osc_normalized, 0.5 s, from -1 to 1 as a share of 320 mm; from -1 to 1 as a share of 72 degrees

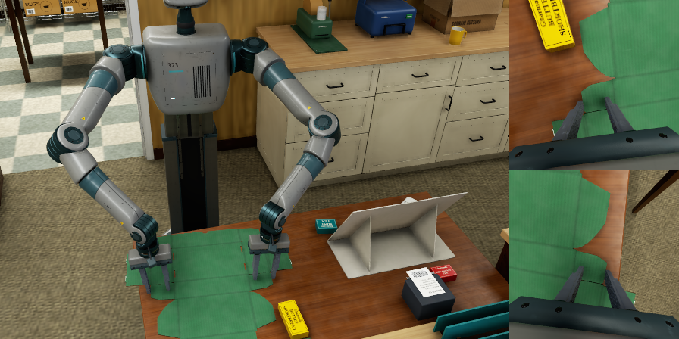R 648 -178 16, 1 8 -100, -2 -100 -8, 52. L 654 176 17, 0 -8 -100, -2 -100 8, 51. Base. Camera 1879 -125 1339, -80 17 -58, 19 98 2

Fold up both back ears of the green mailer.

[0.001, -0.002, -0.001, 0.002, -0.001, 0.001, 0.20, -0.003, -0.001, -0.001, 0.001, -0.001, 0.004, 0.21, 0.000, 0.000, 0.000]
